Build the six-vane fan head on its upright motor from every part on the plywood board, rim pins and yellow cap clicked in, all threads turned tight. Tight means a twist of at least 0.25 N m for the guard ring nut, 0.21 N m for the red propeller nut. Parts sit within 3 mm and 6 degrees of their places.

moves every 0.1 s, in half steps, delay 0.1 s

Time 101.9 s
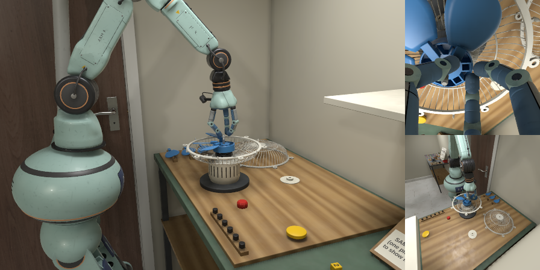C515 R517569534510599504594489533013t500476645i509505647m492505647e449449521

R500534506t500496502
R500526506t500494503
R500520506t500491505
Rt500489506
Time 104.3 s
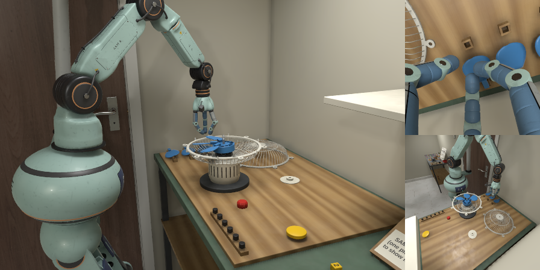C515 R497586602502600501409502541015t500474647i509505647m492505647e452466559

R471560588500404502500
R475562578500414502500
R483560553500442502500
R493552522502476500500
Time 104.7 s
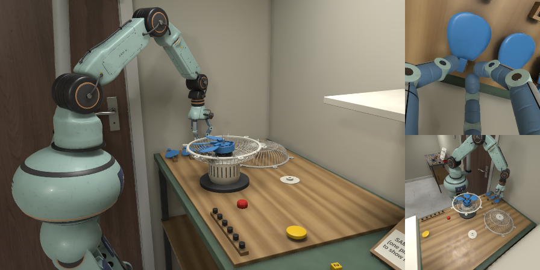C515 R491600620500600500403500475015t500474647i509505647m492505647e453479571

R500532504502492500500
hold
hold
hold
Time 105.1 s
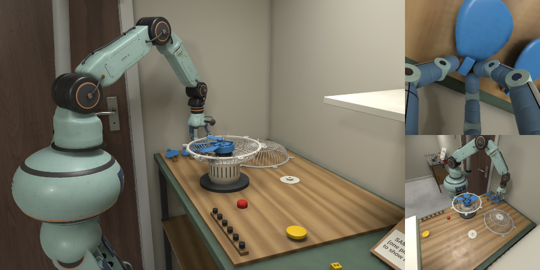C515 R490605622500600500405500468015t500474647i509505647m492505647e454482573

R502500500
R504500502
hold
hold
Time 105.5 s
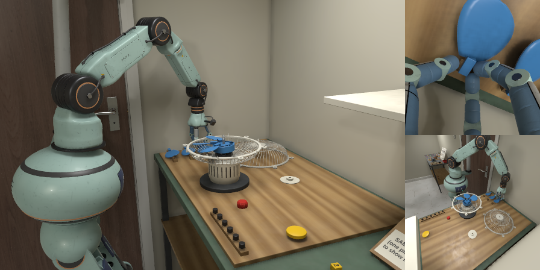C515 R491605622500600500405500469015t500474647i509505647m492505647e454482573

hold
Rt500505500i496497500m504497500
hold
Rt500505500i496497500m500499500
R500500500i496498499
Rt500506498i491495495m509494495
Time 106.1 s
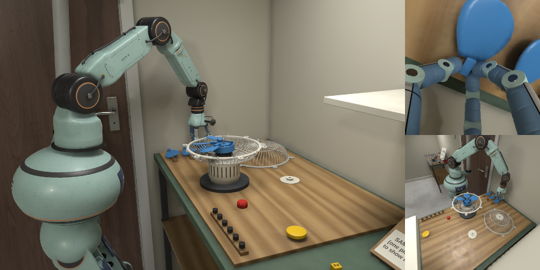C515 R491605622500600500405500469010t500478647i507504648m492505648e454482573

R500498500t500512495i485491489m517490489
Rt500516492i480488484m523487484
R502494500
R502476498502504500500t500516492i479488484m521487484
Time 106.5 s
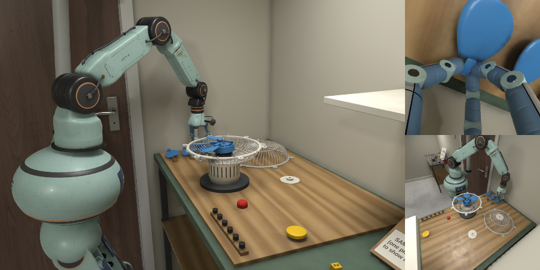C515 R491605622500600500405500469006t500480646i506503647m495504647e454482572

R505454492502514498500t500515493
R516448467500546500500
R530450442500580500500m521488485
R538454430502598500500
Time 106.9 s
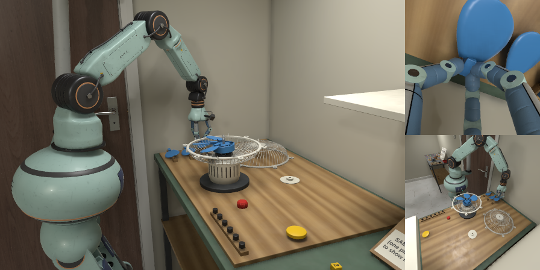C515 R493596617500600501400501492005t500480646i505502647m495503646e454473566

R539452423502606500500
R539452423500606502500
R539454423500606502500
R539454423502606502500
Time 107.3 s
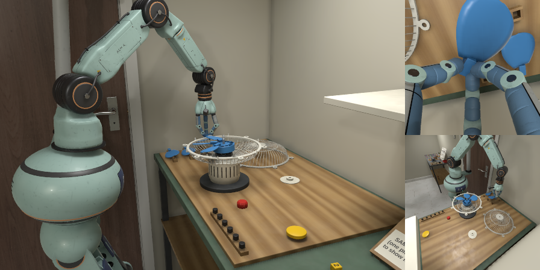C515 R502585600501600503425499566005t500480646i506502647m495503646e454464554

R541452425502608502500
R541452423502610502500
R539454423502606504500
R539456423502606504500
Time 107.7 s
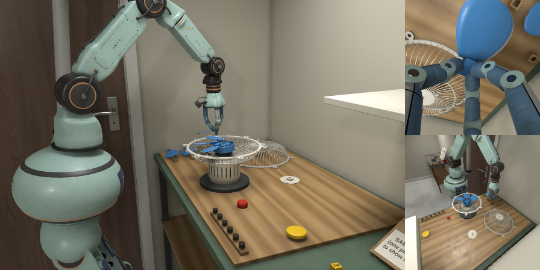C515 R511575584502600504496496600005t500480646i506502647m495503646e454458543

R539456421502608504500
R535460422502608504500
R531464420502608504500
R525472420502606504500
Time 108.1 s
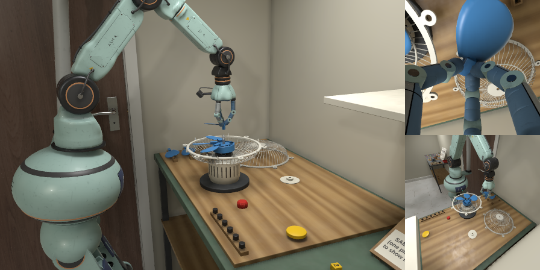C515 R519566566502600505570495571005t500480646i506502647m495503646e453454533

R521478419502606504500
R513490415502608504500
R505500414504606504500
R495512412504604506500
